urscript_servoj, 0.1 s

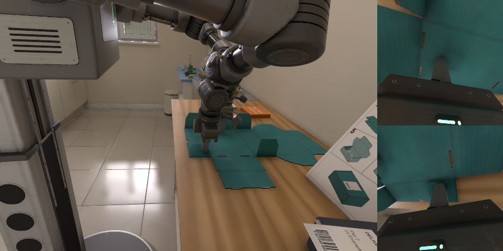R joints 79 3 -114 101 -52 -18 8, 404 30 20, 3 26 -97, -9 -96 -26, 0. L joints 84 19 -119 88 -59 -5 -26, 516 173 15, 0 0 -100, -10 -99 0, 0. Torso joints 786. Base. Camera 211 -578 366, 20 90 -39, 98 -19 5
servoj([1.3831, 0.0580, -1.9965, 1.7606, -0.9086, -0.3159, 0.1421]) # right
rq_move(255) # right
servoj([1.4732, 0.3229, -2.0767, 1.5418, -1.0330, -0.0802, -0.4508]) # left
rq_move(255) # left
set_torso([0.786])
set_base([0.000, 0.000, 0.0000])

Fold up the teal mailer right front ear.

servoj([1.4593, 0.0285, -1.9854, 1.7942, -0.9946, -0.2454, 0.2375]) # right
servoj([1.4600, 0.3197, -2.0810, 1.5265, -1.0196, -0.0828, -0.4620]) # left
rq_move(254) # left
set_base([0.000, 0.000, 0.0001])
